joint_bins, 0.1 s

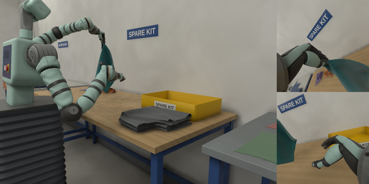R joints 11 29 10 128 74 -71 75, 477 -212 221, 29 84 -45, 96 -28 9, 58, tips 13 4 105, 18 74 105, 4 74 105. L joints 121 45 -77 91 98 -120 128, 577 73 472, 40 15 -91, -85 -32 -42, 0, tips 13 -36 104, 18 -41 105, 4 -40 106. Torso joints 254. Base. Camera -262 -1256 349, 66 74 -16, 75 -67 0

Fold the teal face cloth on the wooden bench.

131 119 123 127 115 131 133 183 128 128 128 128 128 128 128 128 128 131 126 123 127 134 122 138 0 128 128 128 128 128 128 128 128 128 128 128 128 128
